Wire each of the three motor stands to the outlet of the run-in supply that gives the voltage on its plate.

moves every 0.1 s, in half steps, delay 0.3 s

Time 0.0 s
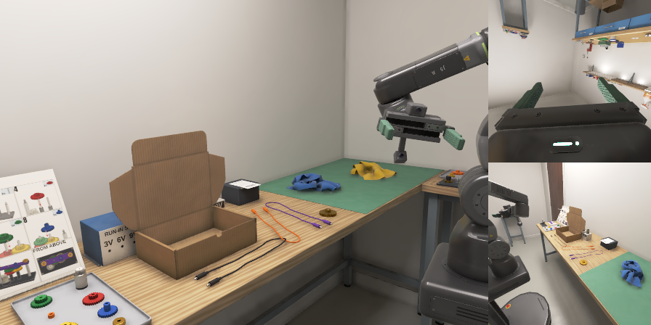C512 R578531416481513403597517483110e652462437

hold
B502503500
B506510500
B513520500
B519530500
B524539500
B528545500
B532550500
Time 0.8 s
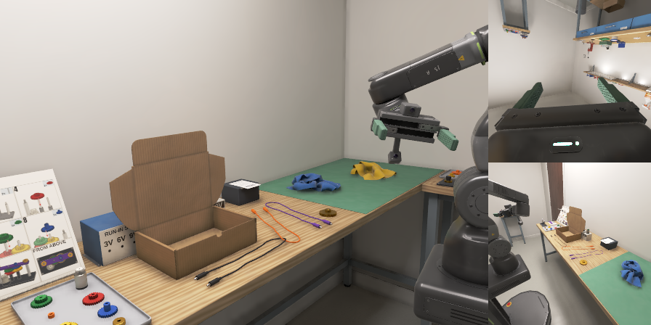C512 R573530413481513403597517483110e647462435

B534553500
B534554500
B533553501
B532550501
B529546500
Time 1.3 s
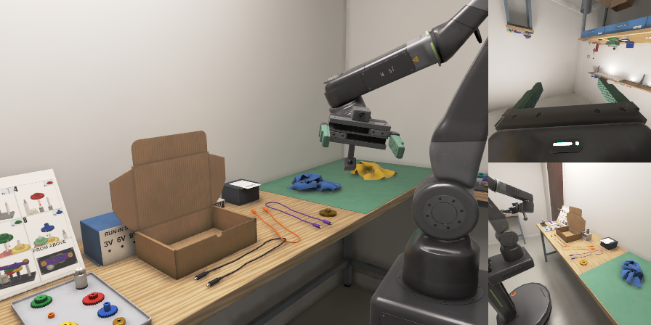C512 R543531401481513403597517483110e620462423

B524539500
B519531500
B514522500
B508512500
hold
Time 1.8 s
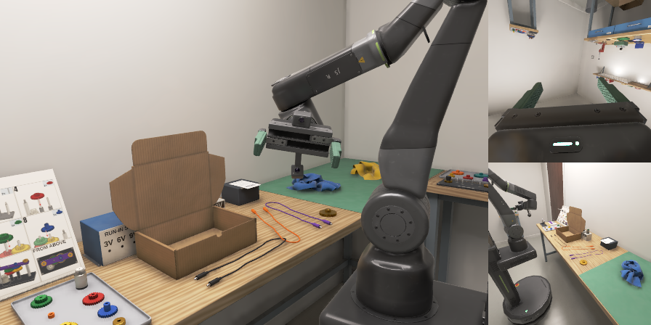C512 R515531389481513403597517483110e591462412

hold
hold
hold
hold
R498502501
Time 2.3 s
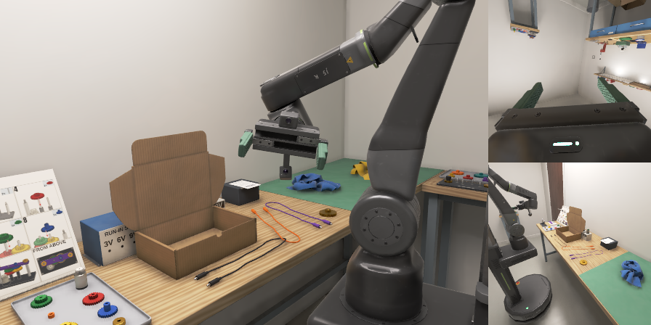C512 R511530388481513403597517483110e584462409

R500512500e500512500
R500526500e502528499
R500538500e500538500
R498548501e493538504
R498552501e490538506
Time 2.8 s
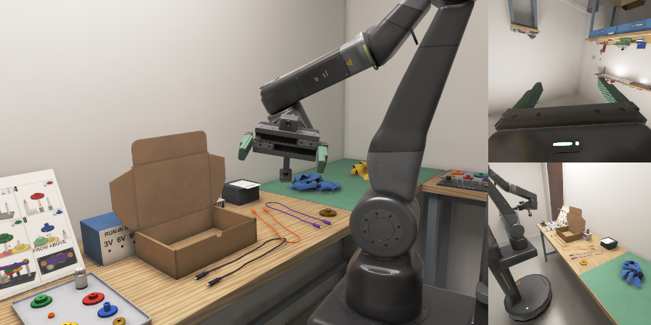C512 R511533388481513403597517483110e584463409

R499544503e497540502
R501538502e502542499
R500538500e502542499
R500540500e502542499
R500540500e500542500
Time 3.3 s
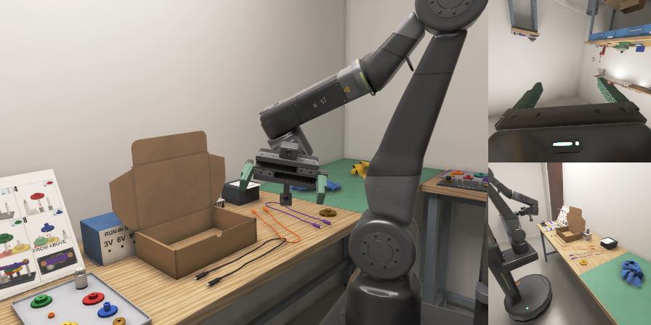C512 R510545388481513403597517483110e582474410

R500540500e500540500
R498538501e500540500
R498538501e502540499
R500536500e505542497
R500526500e512542493
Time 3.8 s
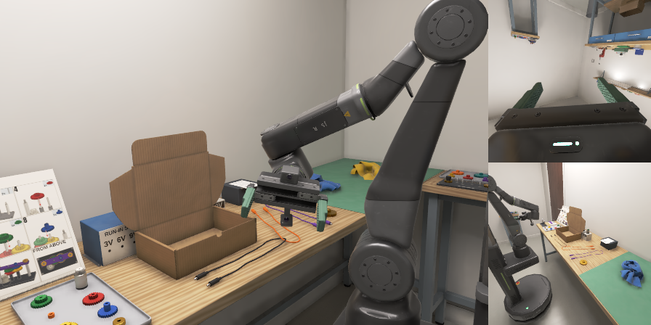C512 R511556388481513403597517483110e582485410

R500512500e510526494
hold
hold
hold
hold
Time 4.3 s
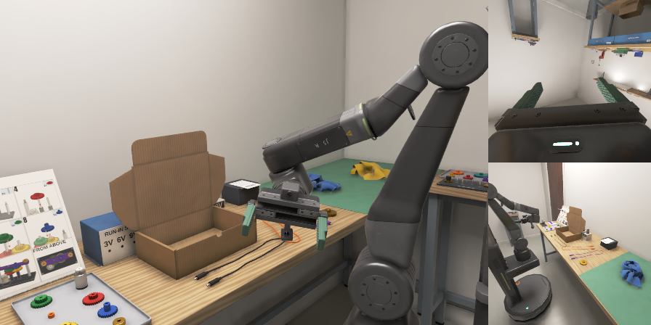C512 R511563388481513403597517483110e584495409

R493504509505500501460
R485508518511498503460
R476510526516496504460
R470514532520496507500
R464518540526496508500
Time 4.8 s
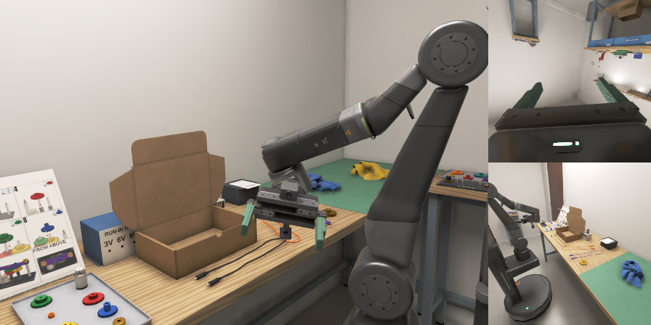C512 R510564389481515403597518484110e584495409

R459520548531496509463
R456522552534496510500
R455522553536494509500
R453522554536494509500
R453520554536494509500
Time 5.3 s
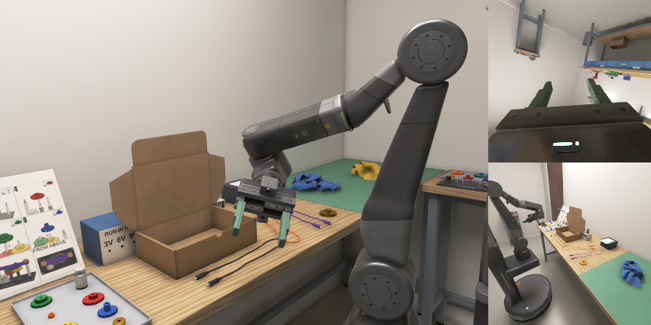C512 R500568400483537408596528494070e577493413

R456520554536494509500
R457520553534494510500
R457518553534496510500
R457518553537496511500
R457518553537494511500
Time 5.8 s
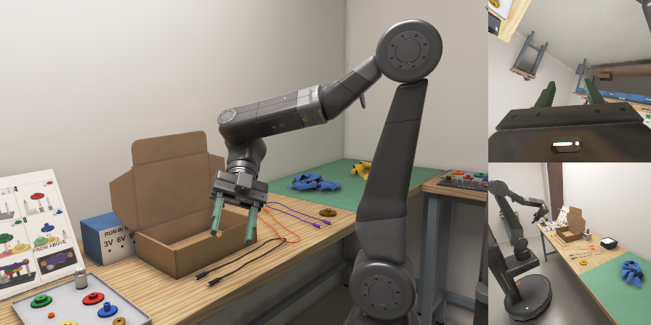C512 R488574415484564424593535511056e569492417

R457516553536494509500
R458516555536494509500
R458516555536494509500
R458514555536494509500
R458512555537494508500
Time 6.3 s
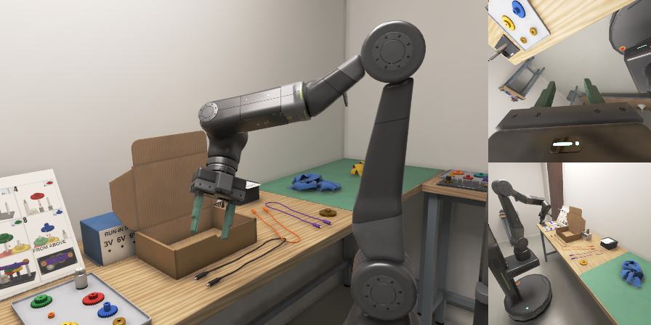C512 R476578430481584449589537528056e563492419

R458512555537494508500
R457512553535492507500
R458512555535492507500
R457512556536492509500
R457510556536492509500
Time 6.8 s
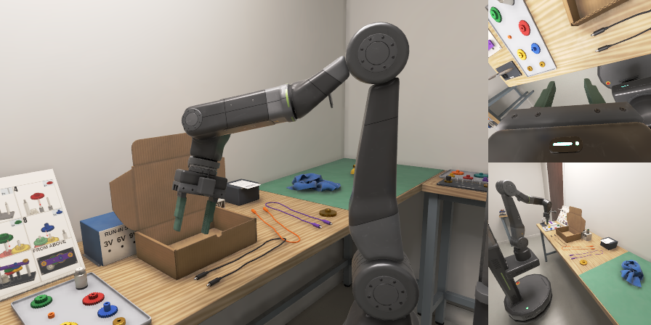C512 R464582445477595478583531546056e557492421

R457510556536492509500
R457510556536492509500
R458508558535492507500
R459510557535492507500
R458510555533492508500
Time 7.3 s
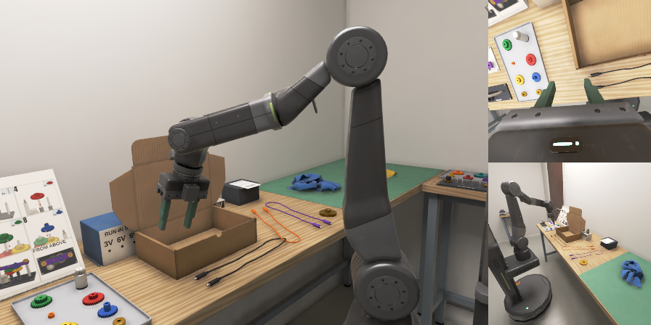C512 R451585461470595508577519561056e548493423

R459514552529492506500
R461520549525494506500
R468528540517496506500
R476530530511498503500
R484528521
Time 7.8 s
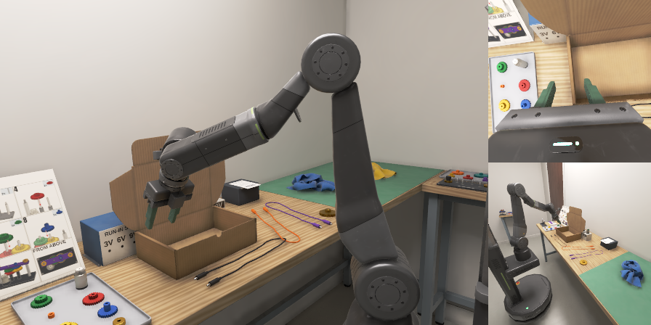C512 R439588476463587532571504570056e538495425

R489522513
R497512507
hold
hold
R503498501
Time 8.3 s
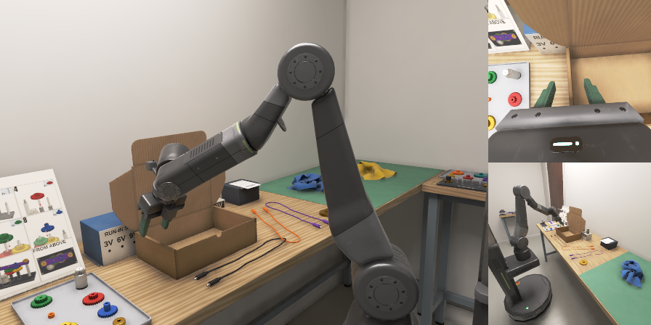C512 R433596482461584538570500572056e528499428

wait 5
R504498500
hold
hold
R502498499
hold
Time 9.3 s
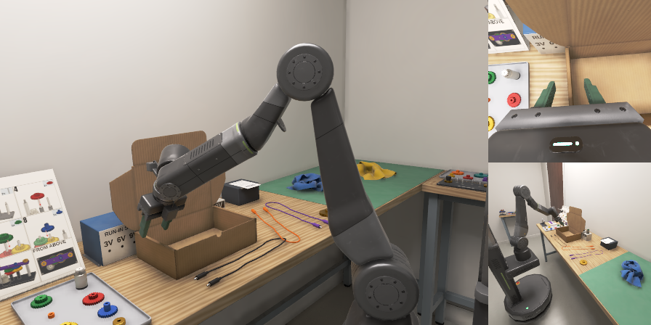C512 R434596482461584538570500571056e528499428

R500500500
R496508505
R492520510
R486534515
R480542521501500502500
R478546522
R480544521
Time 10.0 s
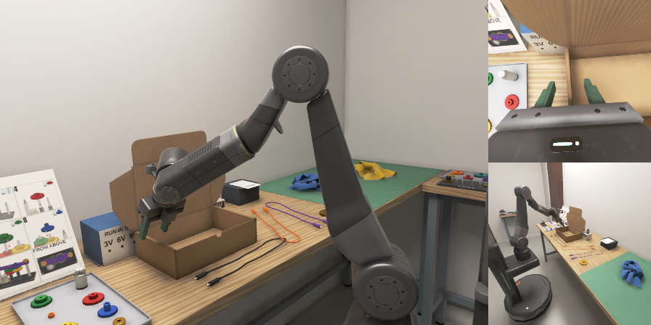C512 R432599484461584538570500571056e525500429

R482538517
R486530515
R490520511
R494514506
R499506503
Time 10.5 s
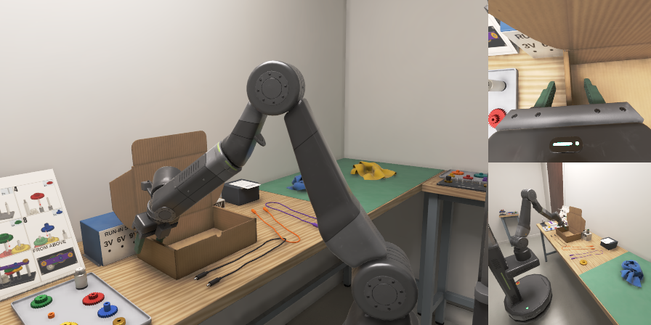C512 R426611489461584538570500571056e514505434

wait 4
R502498499500500500495
hold
hold
hold
R503500501500500500495
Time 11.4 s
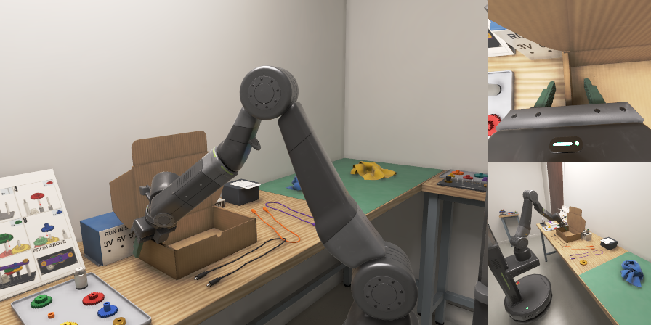C512 R425614491461584538570500571056e511507435

hold
R502498499500500500495
hold
R502498499500500500495
hold
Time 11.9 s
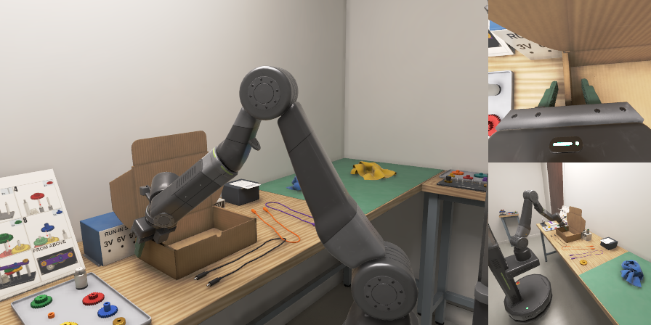C512 R425614491461584538570500571041e511507435

R503498501500500500495
hold
R502498499500500500495
hold
R502498499501500502495
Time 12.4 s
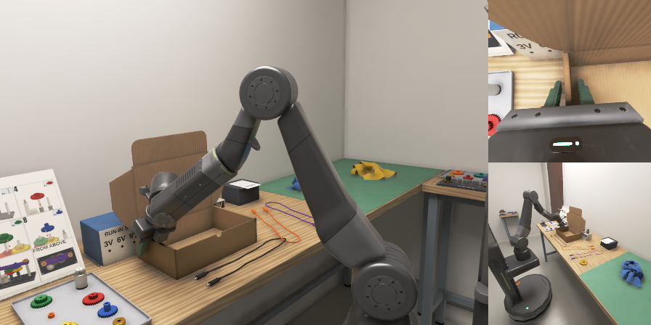C512 R425614491461584538570500571031e511507435

R503498501
R503498501500500500495
hold
R502498499500500500495
hold
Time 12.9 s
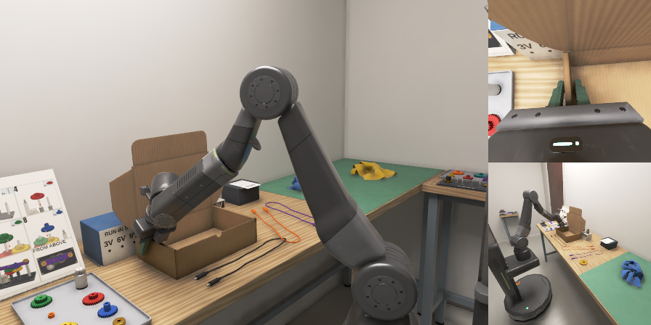C512 R425614491461584538570500571016e511507435

R502498499500500500497
hold
R502500499500500500497
hold
R504496500
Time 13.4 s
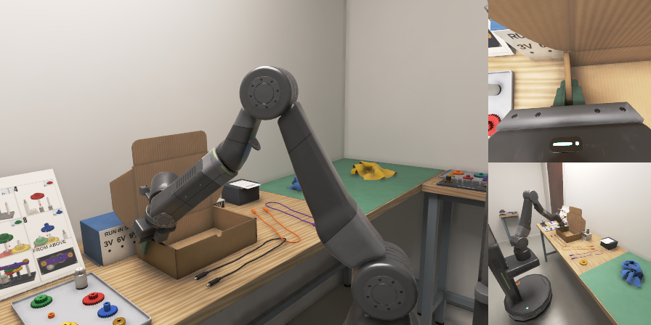C512 R425614491461584538570500571009e511507435

R504488500
R503478498
R504470495
R506464494
R509460492
R511464491
R511468491
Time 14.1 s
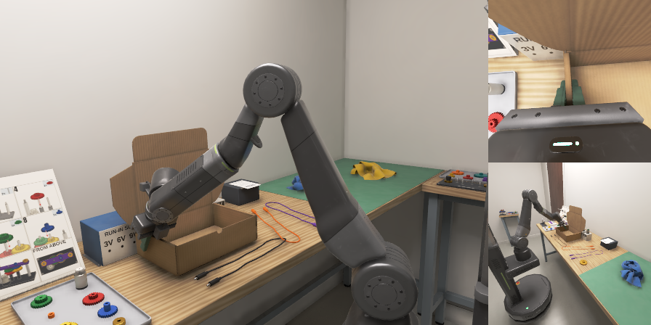C512 R425610490461584538570500571009e513506434

R509474492
R508480493
R507486496
hold
hold
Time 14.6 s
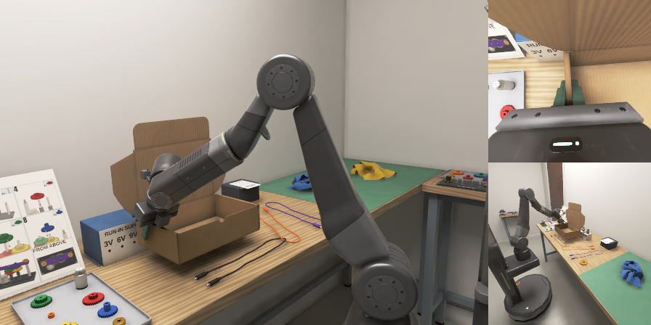C512 R428602488461584538570500571009e519502432

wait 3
R517498501
R533496504
R548494511
R560496515
R576496522
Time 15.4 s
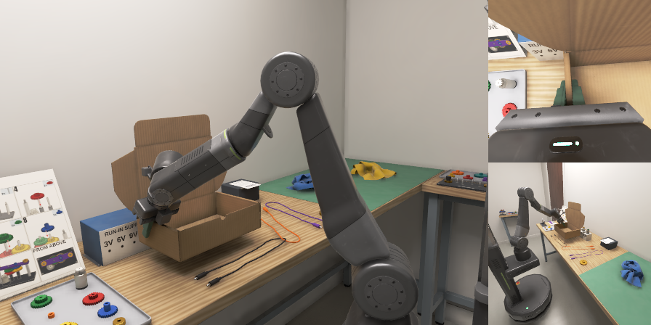C512 R429600488461584538570500571009e521501431

R588496527
R598496532
R602496539
R602496546
R600496550
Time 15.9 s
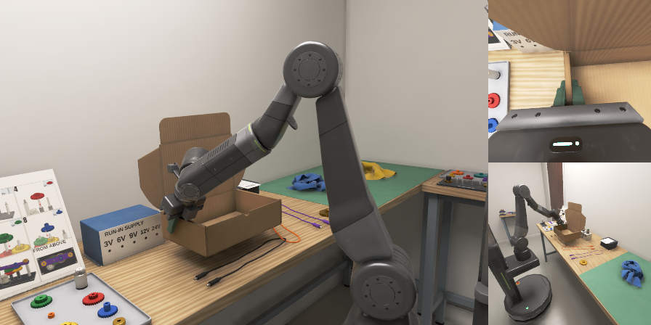C512 R447600493461584538570500572009e533497431

R597496554
R597498557
R594498560
R592496564
R589496568
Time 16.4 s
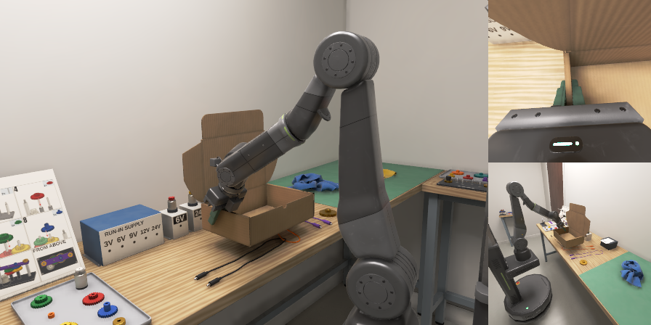C512 R474599505460584538570501572009e548494430

R588498569
R587500572
R586500574
R583498576
R580498576
